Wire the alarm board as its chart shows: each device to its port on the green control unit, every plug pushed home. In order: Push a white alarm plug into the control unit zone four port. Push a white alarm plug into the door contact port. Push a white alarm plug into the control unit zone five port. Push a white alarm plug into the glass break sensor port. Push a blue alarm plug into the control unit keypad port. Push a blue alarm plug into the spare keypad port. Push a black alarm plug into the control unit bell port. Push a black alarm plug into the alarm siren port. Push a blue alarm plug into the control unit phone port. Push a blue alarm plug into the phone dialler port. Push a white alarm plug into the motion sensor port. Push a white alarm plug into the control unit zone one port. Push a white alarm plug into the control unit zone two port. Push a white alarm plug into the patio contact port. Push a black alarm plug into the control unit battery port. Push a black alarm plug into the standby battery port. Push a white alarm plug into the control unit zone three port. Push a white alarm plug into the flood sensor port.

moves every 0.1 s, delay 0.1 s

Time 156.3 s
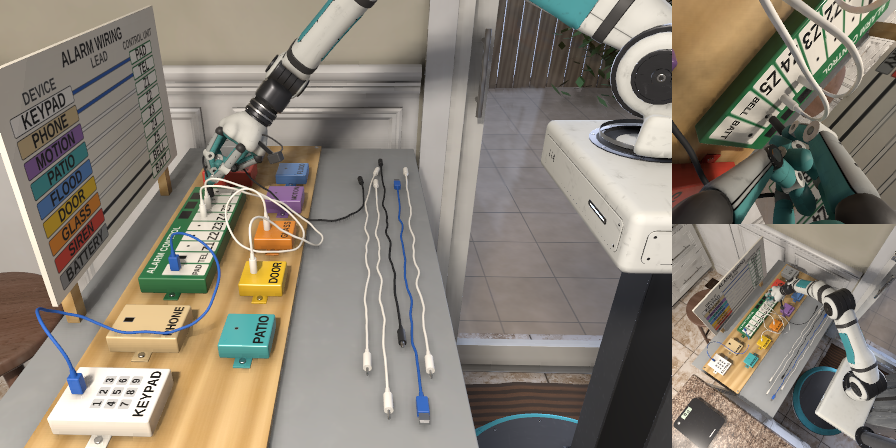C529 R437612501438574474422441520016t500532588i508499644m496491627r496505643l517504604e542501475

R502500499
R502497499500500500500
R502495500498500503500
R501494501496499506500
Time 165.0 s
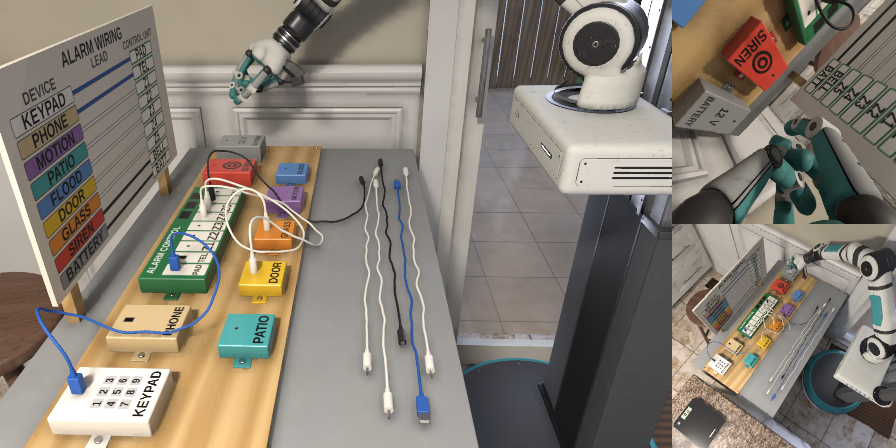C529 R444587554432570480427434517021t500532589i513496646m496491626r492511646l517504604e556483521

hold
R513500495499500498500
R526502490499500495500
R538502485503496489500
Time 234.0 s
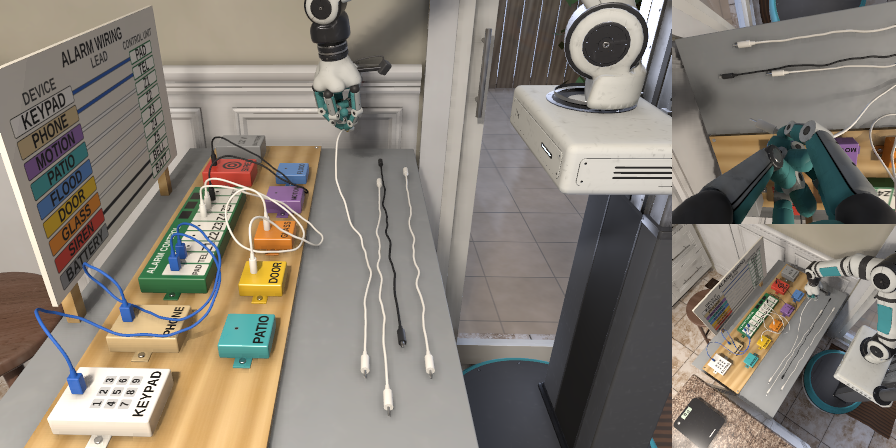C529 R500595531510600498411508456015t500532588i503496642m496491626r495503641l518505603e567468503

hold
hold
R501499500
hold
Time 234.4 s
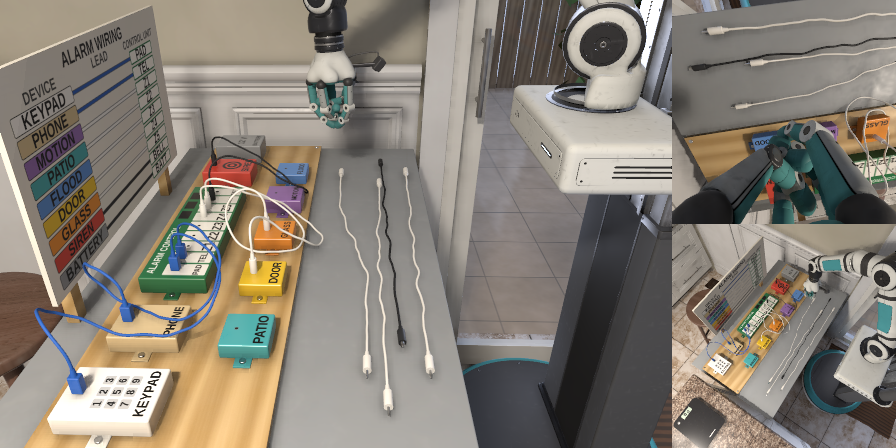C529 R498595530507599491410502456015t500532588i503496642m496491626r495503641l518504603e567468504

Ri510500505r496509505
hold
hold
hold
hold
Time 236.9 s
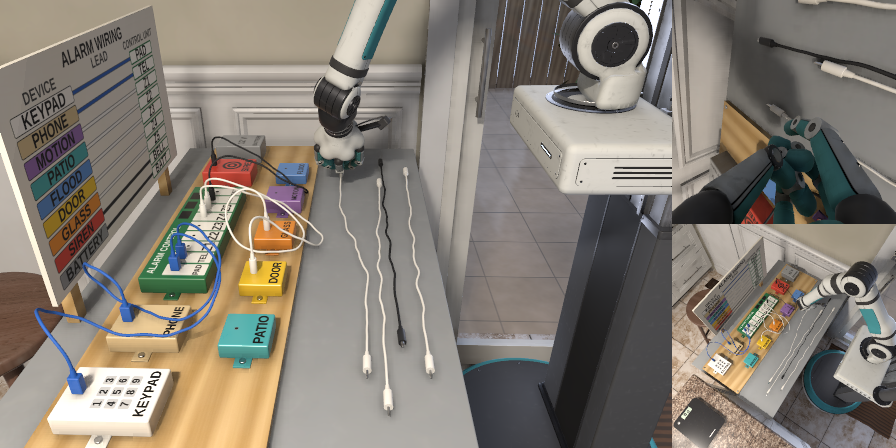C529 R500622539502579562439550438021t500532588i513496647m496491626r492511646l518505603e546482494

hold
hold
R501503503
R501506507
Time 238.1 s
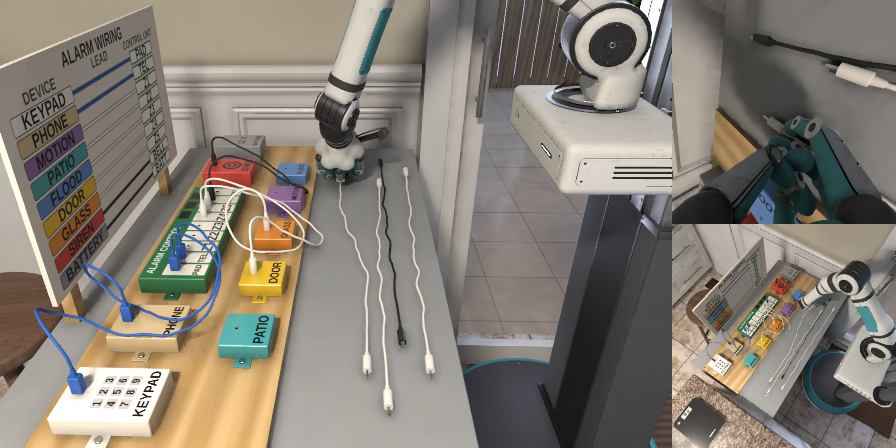C529 R501630546503579562438550439021t500532587i513496647m496491626r492511646l518505603e542488499

hold
R502501500i502500501r501501501
Ri504501501
Ri506501502r502503502
Ri492505496r508494497
Ri484507489r511487489
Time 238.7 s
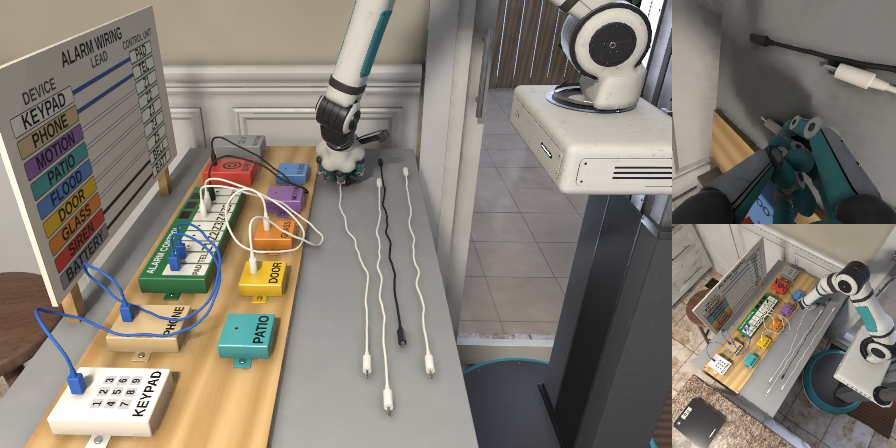C529 R501630546502579562438550439021t500532588i512495646m496491626r492510647l518505603e542489499

Ri485506490r510489490
Rr508491491
Ri491505493r509494493
Rr509494494
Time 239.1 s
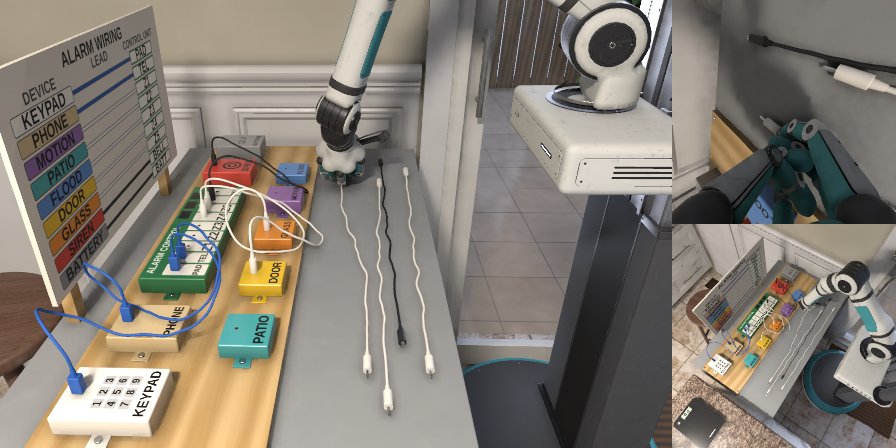C529 R501631546503579562438550439017t500532587i507497643m496491626r494505643l518505603e541489499

Ri492505494
hold
hold
hold
Ri485506488r511488488
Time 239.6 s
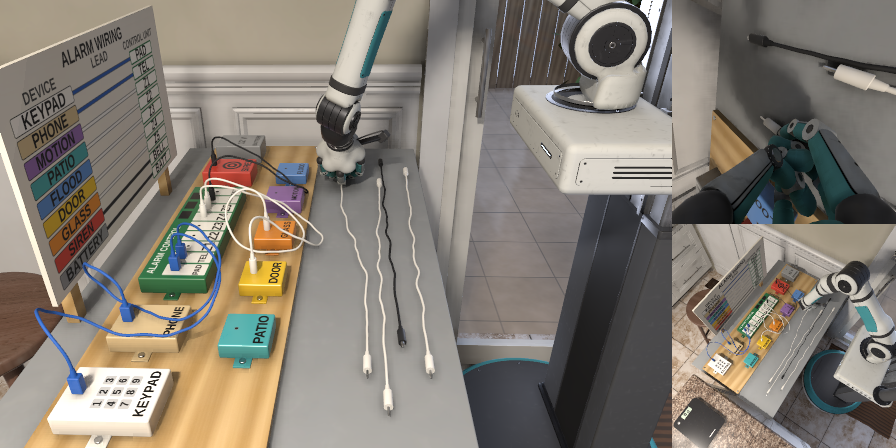C529 R501631546503579562438550439017t500532588i507497643m496491626r495505644l518505603e541489499

hold
Ri486506489
Rr511491490
Rr511491491
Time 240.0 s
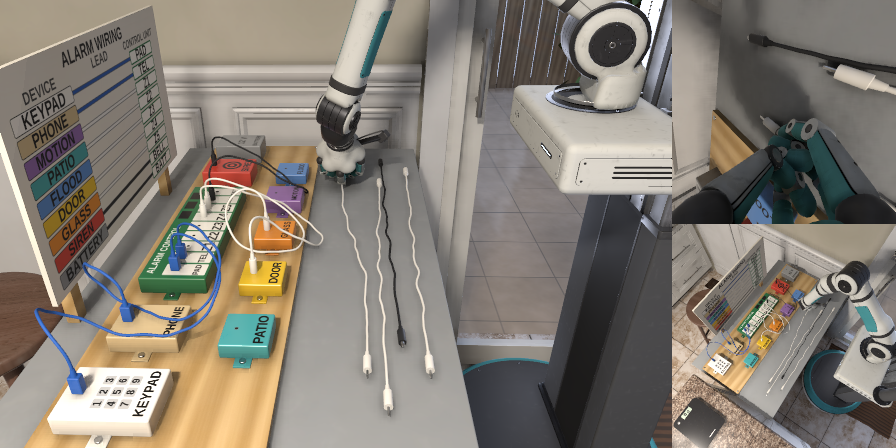C529 R501631546503579562438550439016t500532587i505495642m496491626r494503642l518505604e541489499

Ri488508491
hold
hold
hold
R501487496500499501500
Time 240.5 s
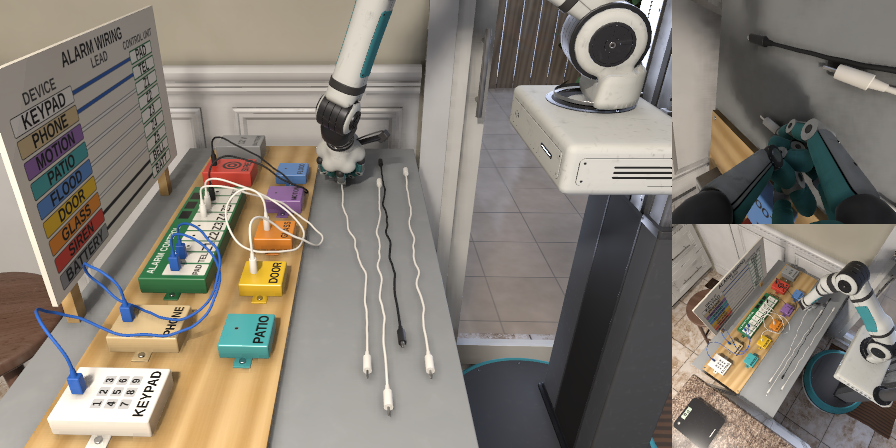C529 R501631546503579562438550439016t500532588i505495642m496491626r494503642l518505603e541489499

R500474492499500502500
R497463489496505501500
R493459488492511499500
R489460488486514499500
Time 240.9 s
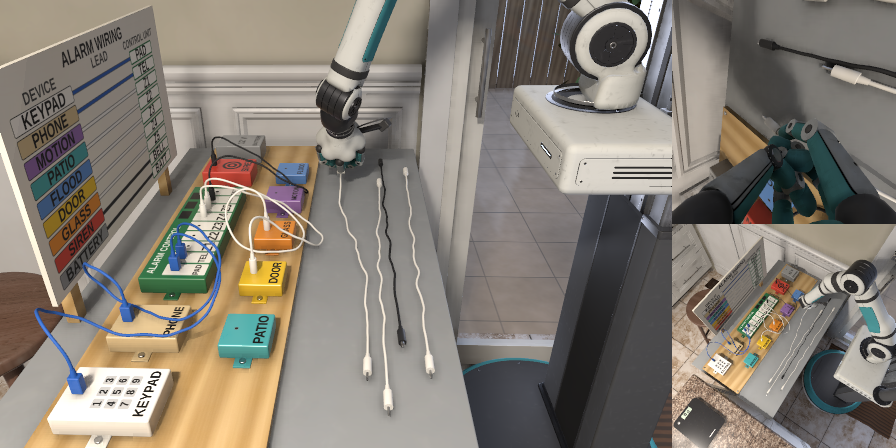C529 R501621543503580560436547439016t500532587i506496643m496491626r494503642l518505603e548481496

R489465489481515500500
R489468491478514502500
R488471491475513503500
R487474489472511505500
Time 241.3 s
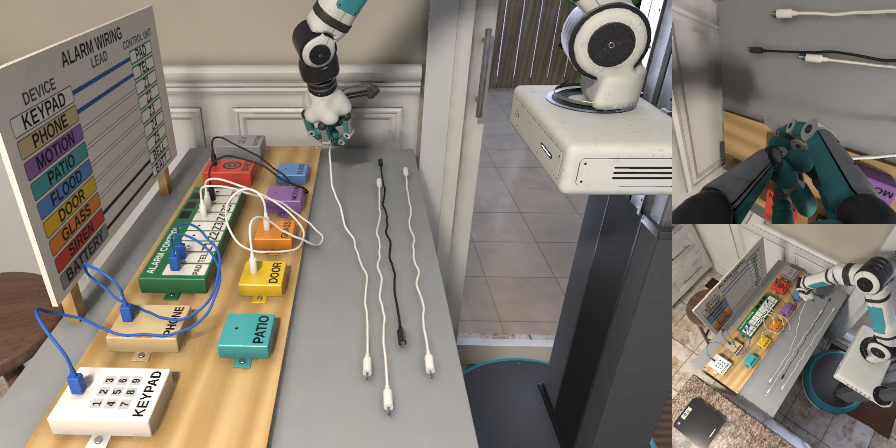C529 R496606537513592536424532444016t500532588i506496643m496491626r494503642l518505603e557474498

R486477487470509508500
R484481486469507511500
R482486484468506513500
R481491483468505514500
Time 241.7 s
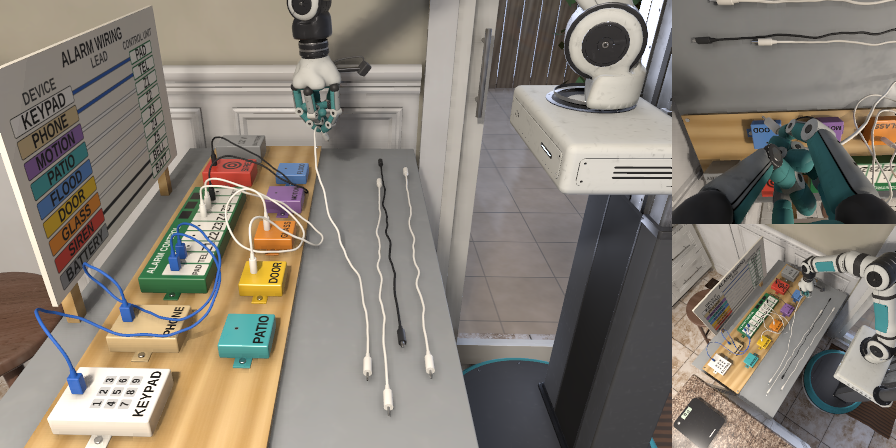C529 R489595528502599487414495449016t500532588i506496643m496491626r494503642l518505603e562472506

R480496482469505516500
R479501479470506518500
R478506478471507520500
R479516478473509520500
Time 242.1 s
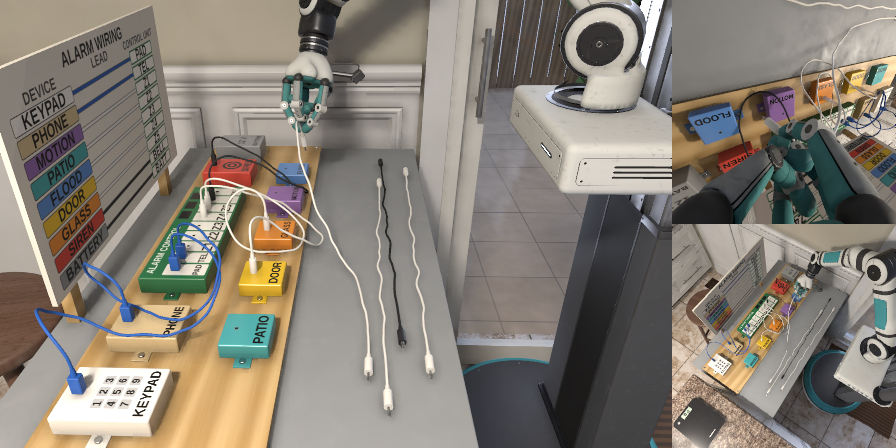C529 R480594519481585450416460464016t500532588i506496643m496491626r494502642l518505603e560475512

R480526480476510519500
R485530485483507512500
R491530491491504505500
R496520495
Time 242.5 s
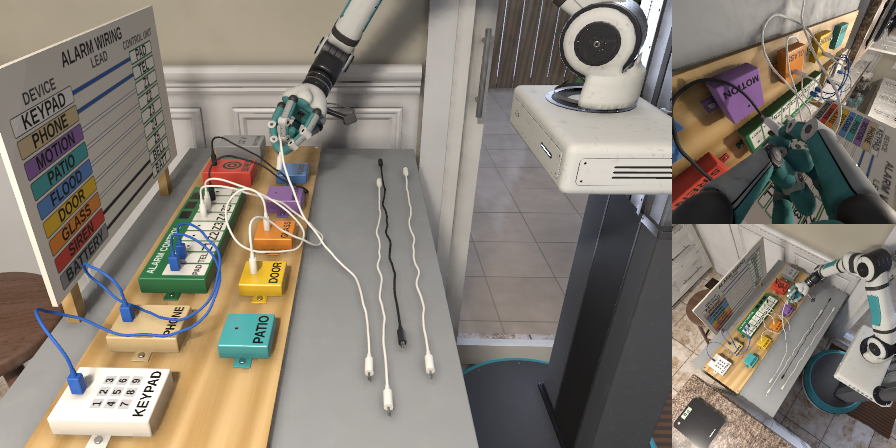C529 R470604510456555429427432493016t500532588i506495643m496491626r495502642l518505603e550490522

R500509497
R501502499
hold
hold
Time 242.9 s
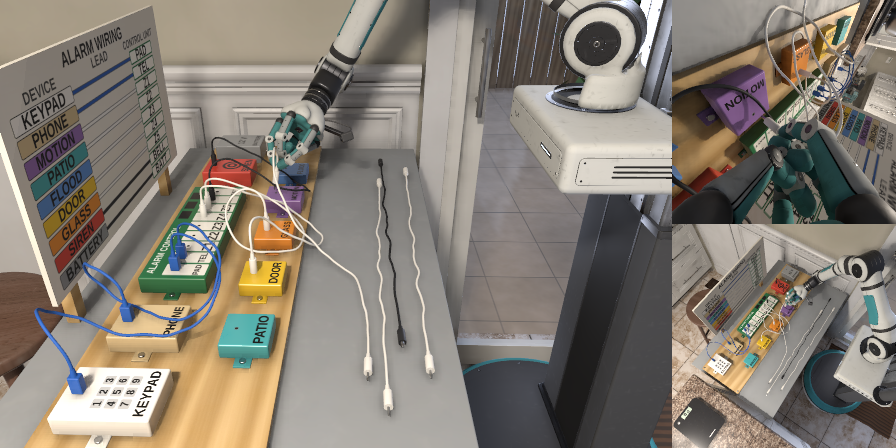C529 R469608509455554429427432495016t500532587i506495643m496491626r495502642l518505603e548492523

hold
R500499499502500498500
R500499499504500496500
R499499498507499494500
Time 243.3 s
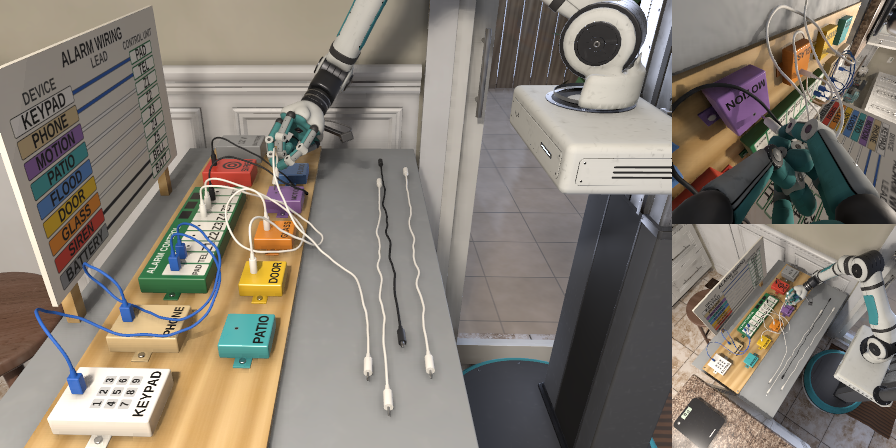C529 R469608509455555430426433494016t500532588i506495643m496491626r495502642l518505603e548491522

R499499498509499493500
R499499498508500494500
R499500499506501495500
R498502499504501497500
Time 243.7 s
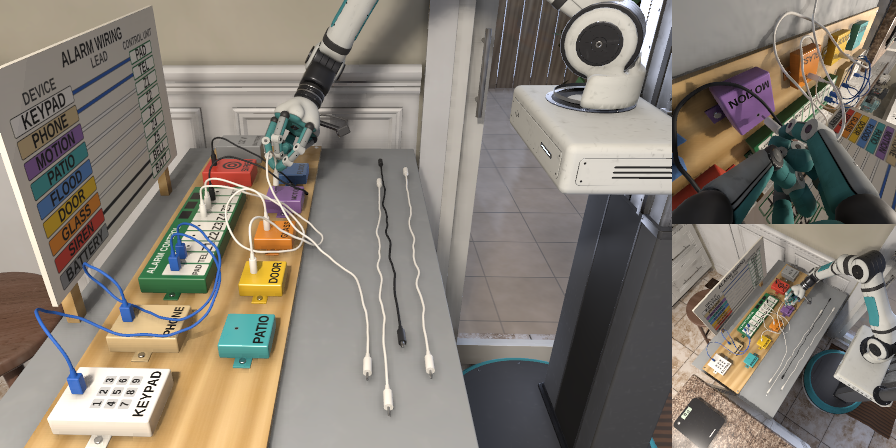C529 R468609508461566436421441486016t500532587i506495643m496491626r495502642l518505603e549488518

R498504499
R500505499
R501504500
R502504500502500499500
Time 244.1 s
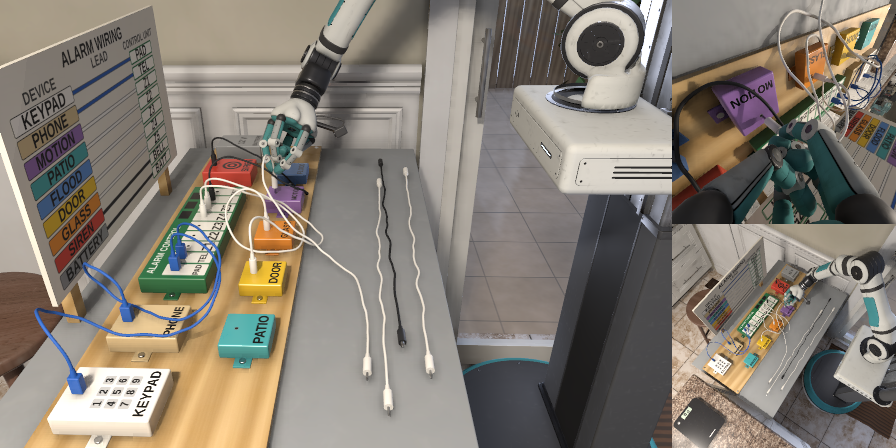C529 R467610508463570439419443485016t500532588i506496643m496491626r495503642l518505603e548488517

R502505500503500498500
R502504500503499498500
R501503500504499498500
R501502500
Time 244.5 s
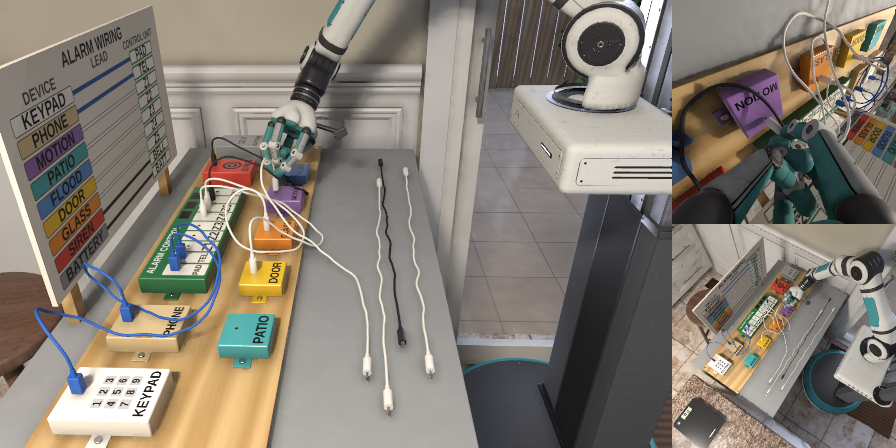C529 R468612508465573441418446482015t500532587i507497643m496491626r496504642l518505603e548488516

hold
hold
R501501499
Ri490504493r508492492
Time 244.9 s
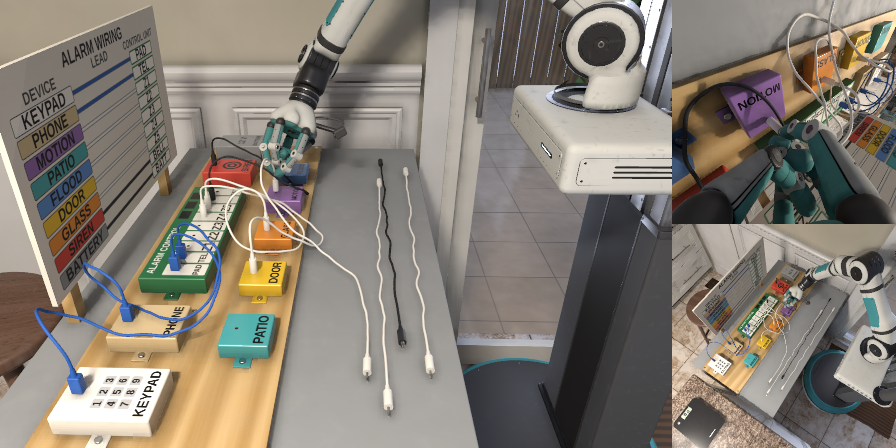C529 R468612508465574443418447481016t500532588i507497643m496491626r496504642l518505603e548488516

Ri485506488r510488488
hold
hold
Rr511489489
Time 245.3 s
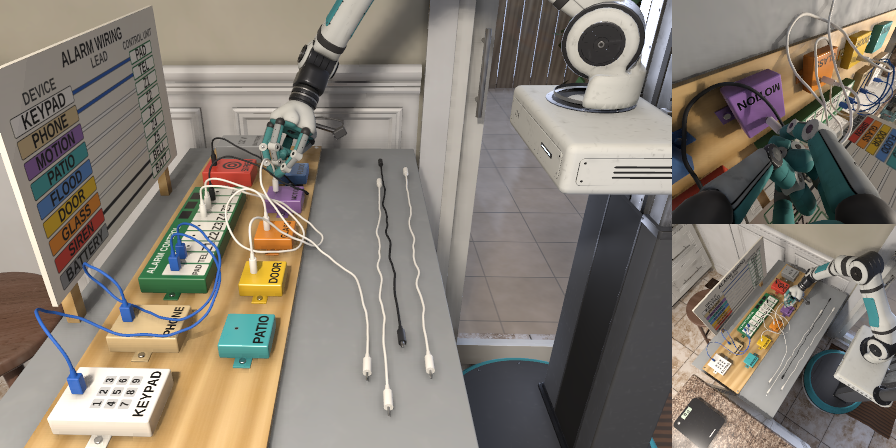C529 R468612508465574443418447481016t500532588i506496643m496491626r495503642l518504603e548488515

Ri486507489
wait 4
R502504500
R502507500
R503509500
R503511500
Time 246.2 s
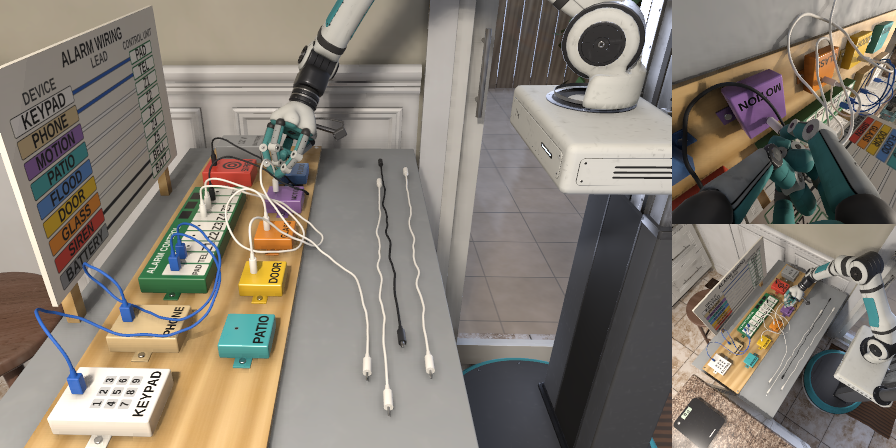C529 R468613508465574443418447481016t500532588i507497643m496491626r496504642l518504603e548488516

R502511500
R502511499
R503509499
R502510499
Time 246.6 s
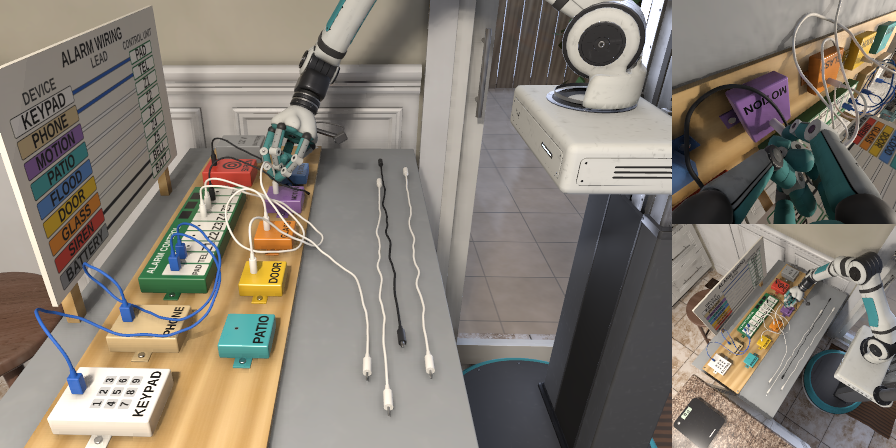C529 R468615509465574442418446481016t500532588i508499643m496491626r498506643l518505603e547490517

R502509498
R502508498
R501504497
R500500497
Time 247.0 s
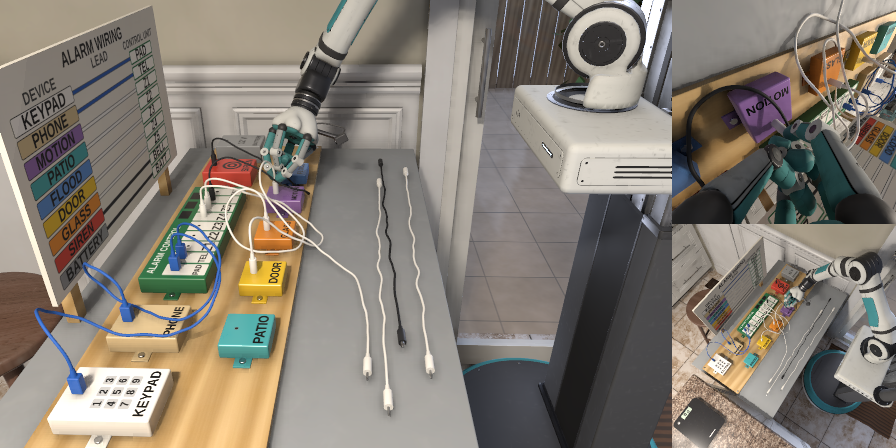C529 R468616509465574442418446481017t500532588i509500643m496491626r498507643l518505603e547490517

R500498497
R500497497
R501497498
hold
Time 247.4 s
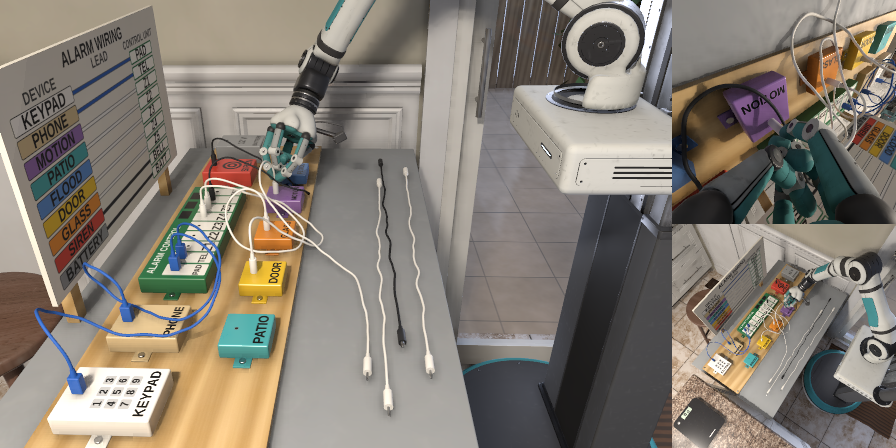C529 R468615508465574443417447481016t500532588i506495642m496491626r495503642l518505603e547489516

hold
R501499500
hold
Ri508497501r495507501
hold
Ri508498500r495507500
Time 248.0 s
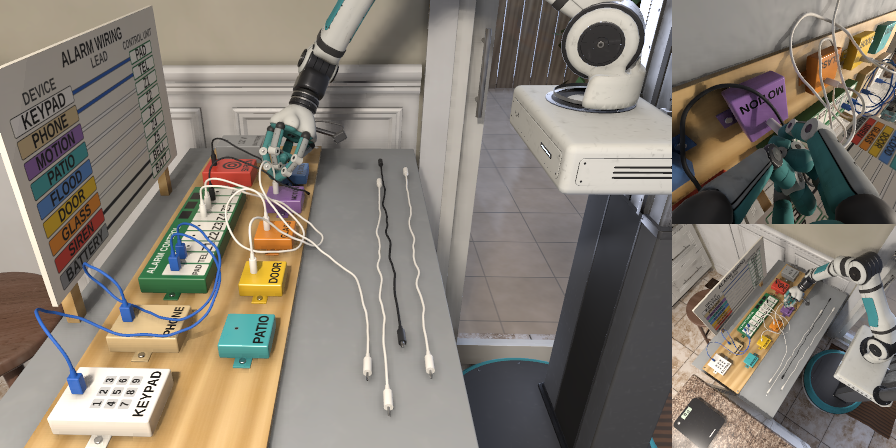C529 R468614508465574443417447481016t500532588i506495642m496491626r494503642l518505603e547489516

Ri509498503r495508503
R501499500i504501504r499504504
Ri499502502r502500502
Ri497503502r503499502
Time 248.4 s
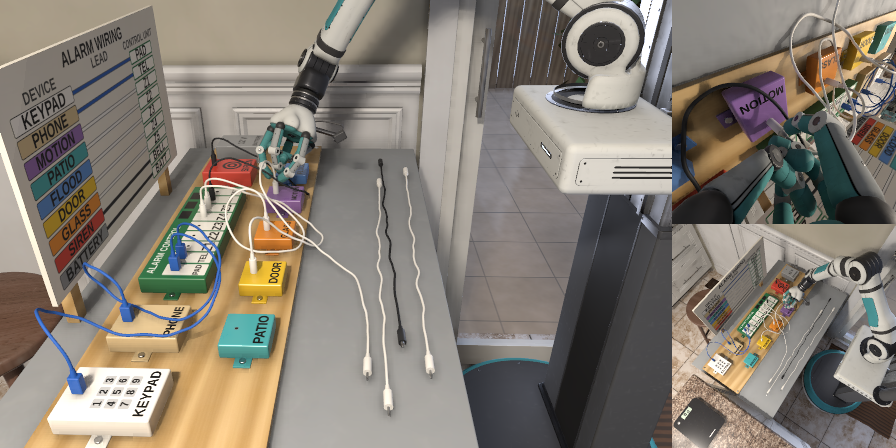C529 R468614508465574443417447481023t500532588i516493644m496491626r488512645l518505603e547489516

Ri498502501
hold
Rm492492485
hold
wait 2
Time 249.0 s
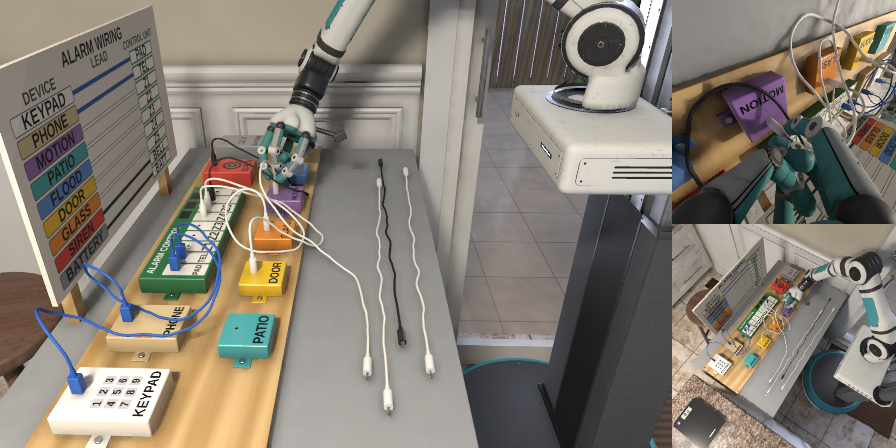C529 R468614508465574443417447481021t500532587i514495646m496491626r491511647l518505603e547489516

R507491504500502500500
R513480506499505499500
R515464494496511496500
R515453477493517492500
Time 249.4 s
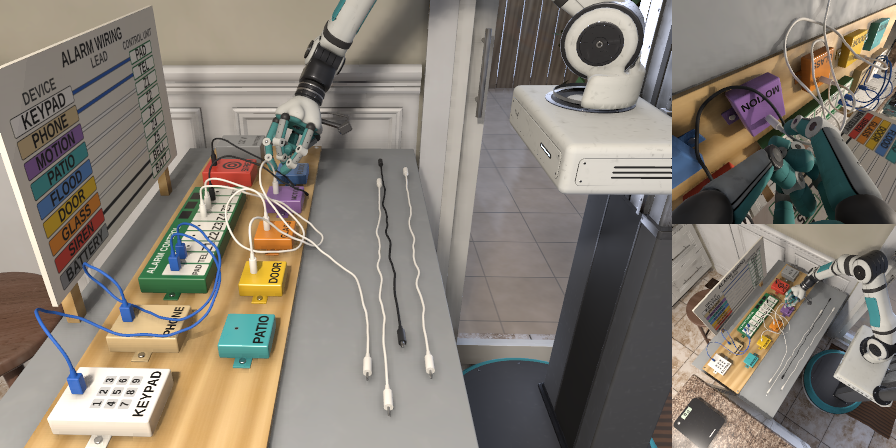C529 R471609509463574444416448487022t500532588i514495646m495491626r491511647l518505603e551485515

R514450466490521488500
R515454461488523486500
R516465456486523485500
R517476452484523483500
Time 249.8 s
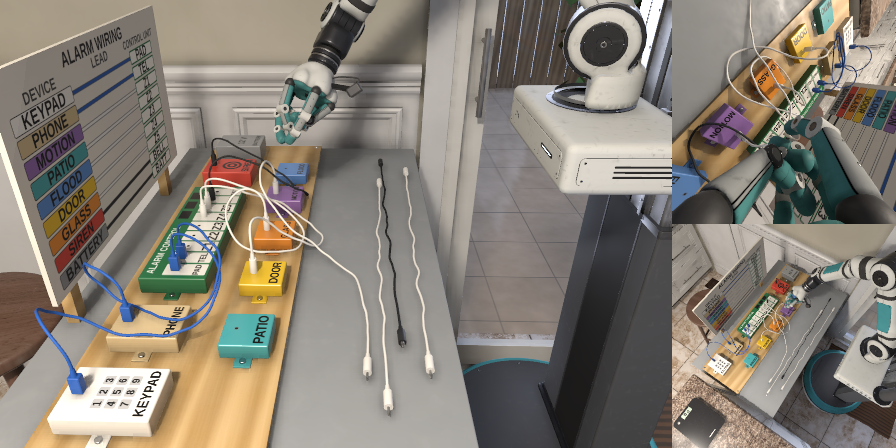C529 R477588494458573446409465523021t500532588i514495646m495491626r491511647l518505603e566469504

R518486451484522480500
R518494452484521479500
R518498452484521478500
R517499453484521478500
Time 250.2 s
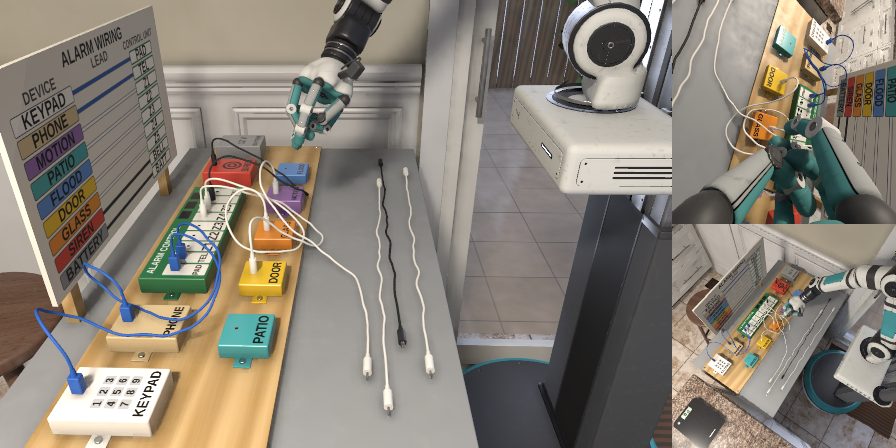C529 R485583472461572443418501558022t500532588i514495646m495491626r491511647l518505603e575463494

R517499453485521478500
R518499453485521477500
R518499452486521476500
R518500452487521476500
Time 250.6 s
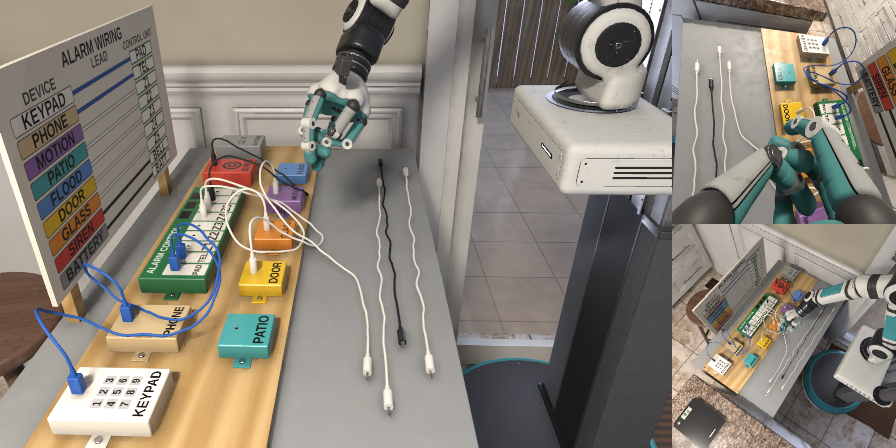C529 R492583451467572439448541575022t500532588i514495646m495491626r491511647l518505603e579461487

R518505452488520475500
R517511454489519474500
R515521459491519474500
R513529463492519473500
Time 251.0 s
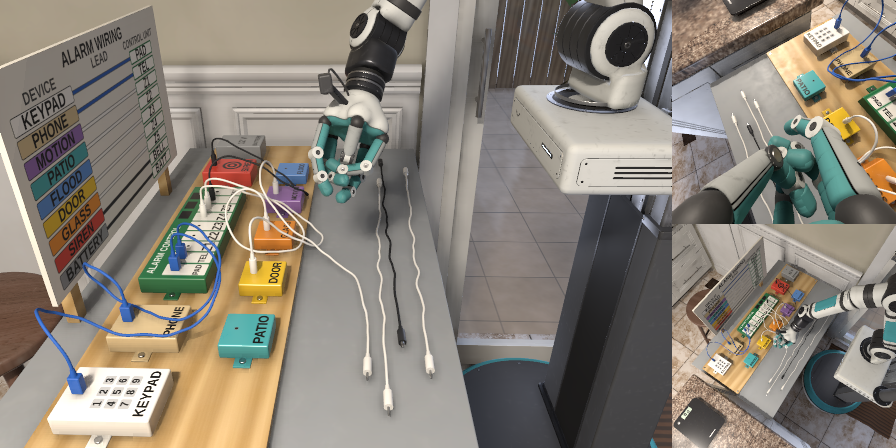C529 R501589427477573436499566575021t500532588i514495646m495491626r491511647l518505603e576462479

R511536467494520473500
R511542470497520473500
R512545470498519474500
R511546470499517477500
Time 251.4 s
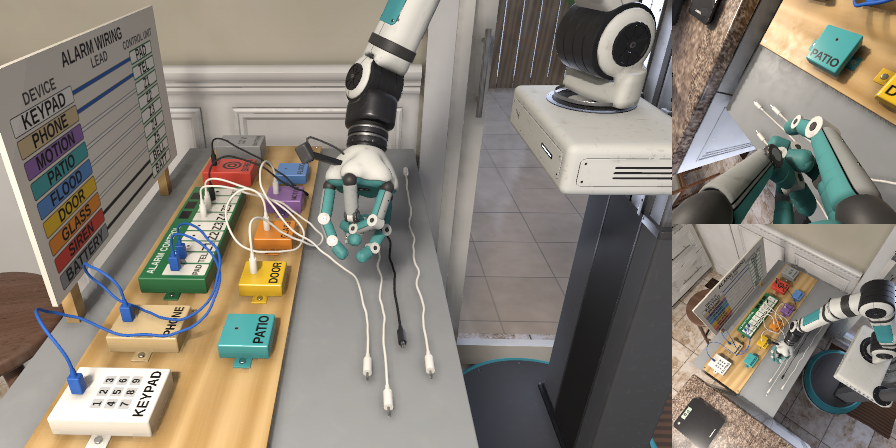C529 R505605414487576437542562566022t500532588i514495646m495491626r491511647l518505603e565468472

R510539474501509484500
R508528481501502491500
R505515490
R503506497
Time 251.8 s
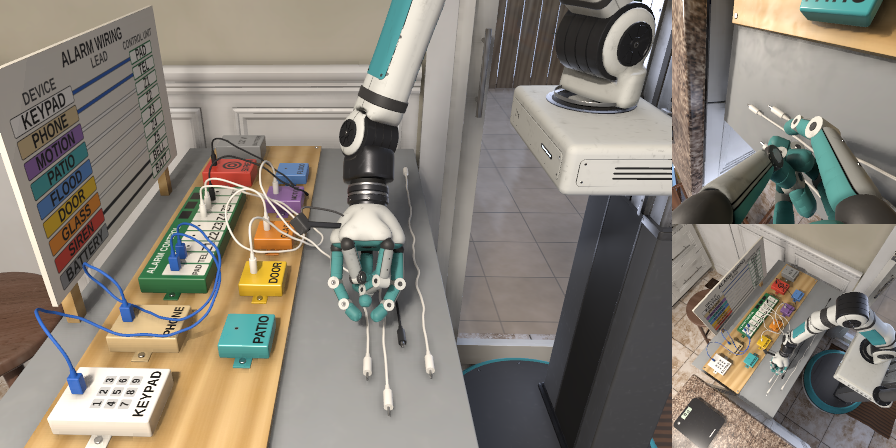C529 R509621403497579438562550561021t500532587i514495646m495491626r491511647l518505603e553479461

R501501500
R500500500500500500500
hold
R501499501
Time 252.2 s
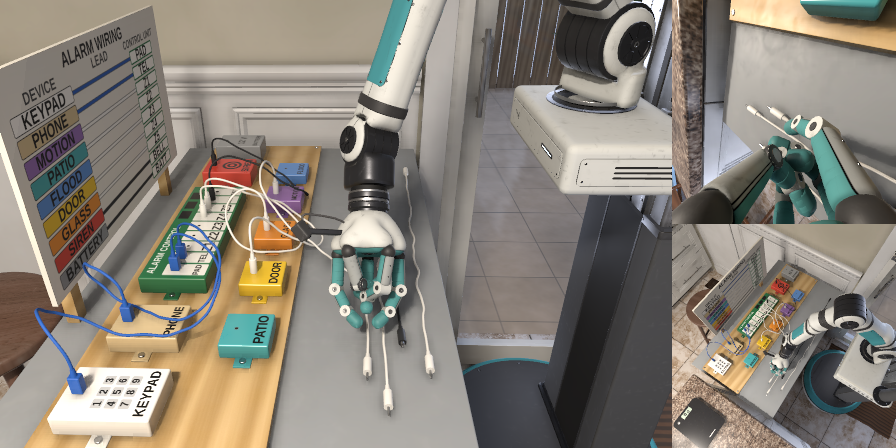C529 R509622403497579438562550561022t500532588i514495646m495491626r491511647l518505603e552481460

hold
hold
R501498502
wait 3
R501502498
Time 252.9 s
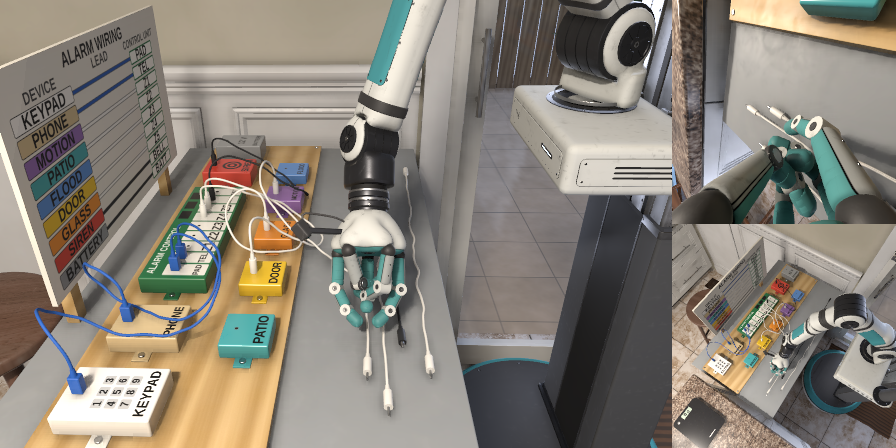C529 R509622403497579438562550561022t500532588i514495646m495491626r491511647l518505603e552481460

R501505495
R500509491
R500511489
R500510491500501500500
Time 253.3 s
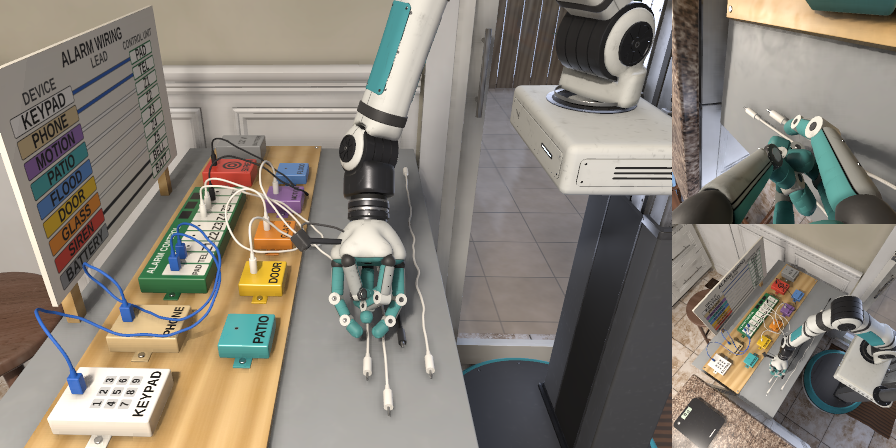C529 R509625400497579438562550561022t500532588i514495646m495491626r491511647l518505603e551483458

R500507494
R500506496
R501506497
R502505499
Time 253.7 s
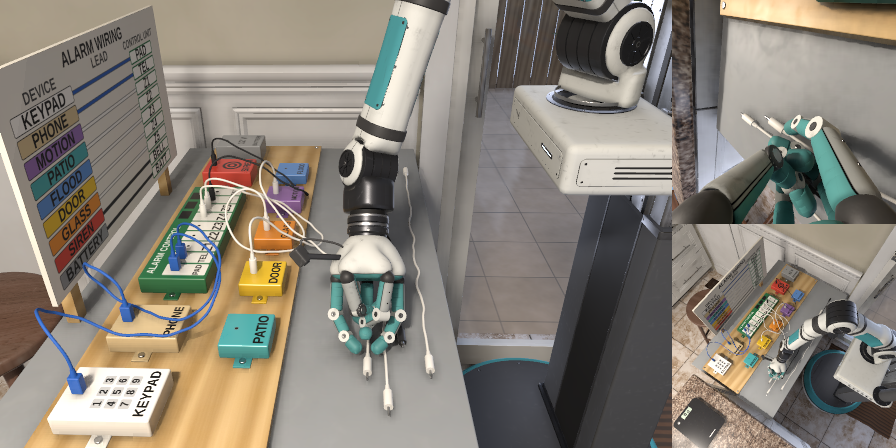C529 R509629397497579439562550560021t500532587i514495646m495491626r491511647l518505603e549486455

R503504500
R503502501
hold
Ri501502501r500502501
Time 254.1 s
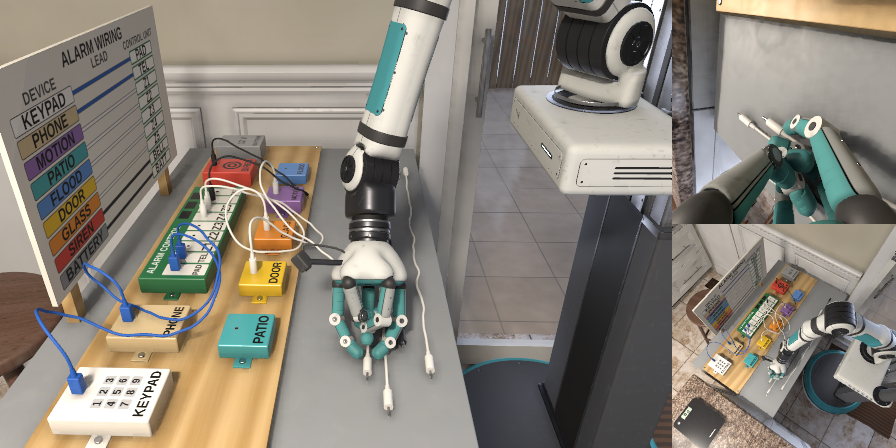C529 R509630396497579438562550560021t500532588i513495646m495491626r492510646l518505603e548488454

Ri502503501r500503502
Ri491506497r507493497
Ri484507490r511487490
hold
Rr508492492
Ri492505493r508494493
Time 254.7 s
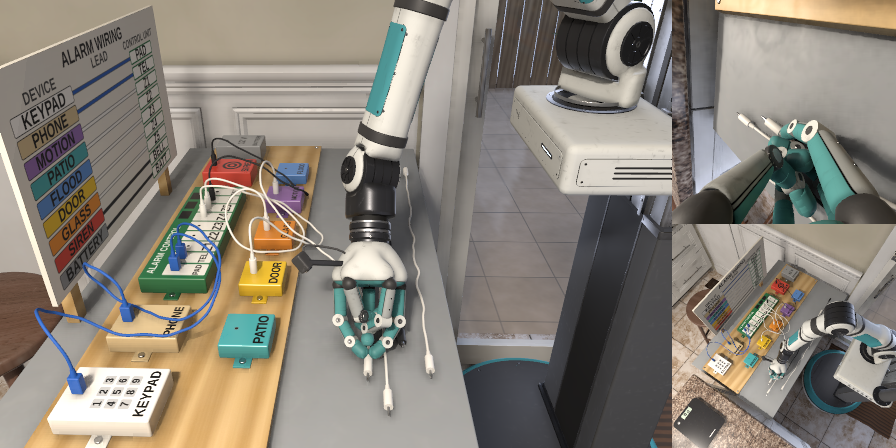C529 R509631396497579439562550560017t500532588i506497644m495491626r494505644l518505603e548488454

Ri493506494r507495494
R501499501
Ri493505495r507496495
hold
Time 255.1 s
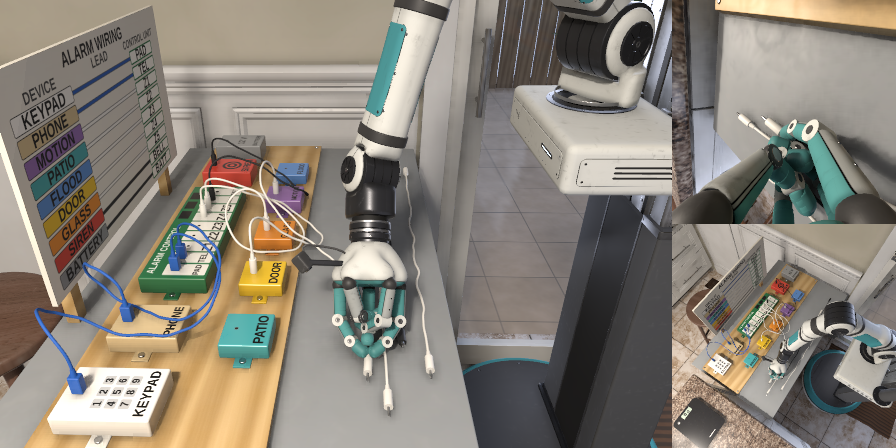C529 R509631397497579438562550560016t500532588i506498643m495491626r495505643l518505603e548488454

hold
hold
Ri485505488r510488488
hold
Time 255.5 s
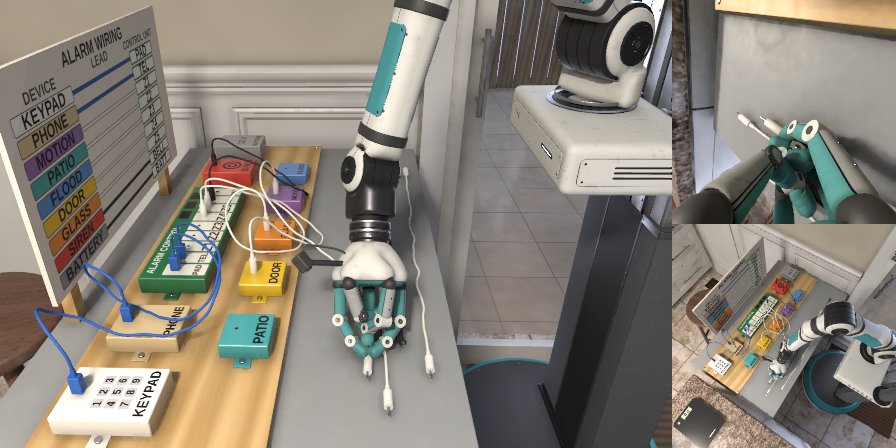C529 R509631397497579438562550560016t500532587i506498643m495491626r495505643l518505603e548488454

hold
Ri487508489r512490489
hold
hold
hold
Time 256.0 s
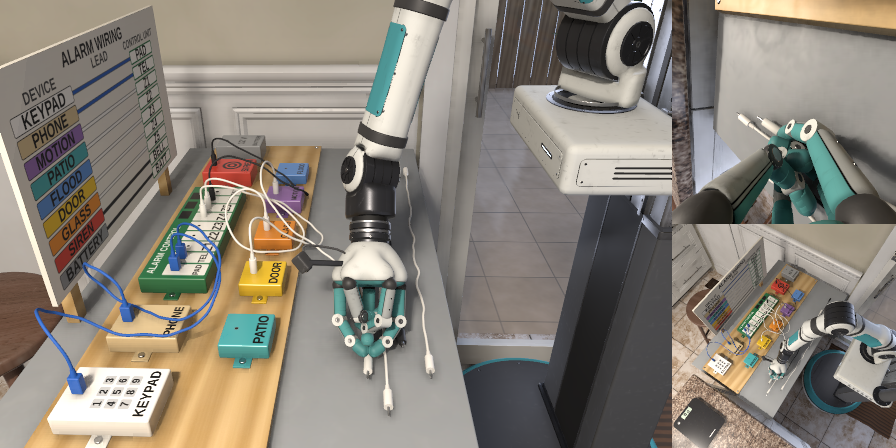C529 R509631397497579438562550560016t500532588i504496642m495491626r494503642l518505603e548488454

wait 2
R501486505499500502500
R500470511499499505500
R492456517498493514500
R484448521498485524500
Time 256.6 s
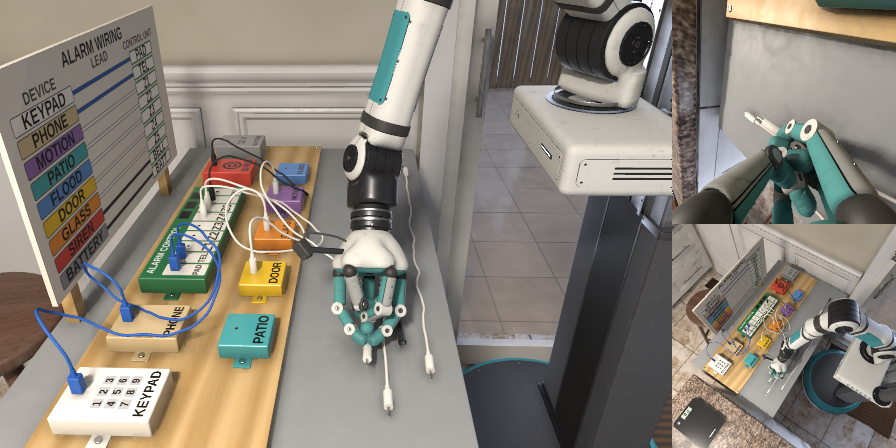C529 R509625399494578438560552560016t500532588i504496642m495491626r494503642l518505603e551483457

R479449522499482529500
R478453521501481530500
R478457519503480530500
R478460519504480531500
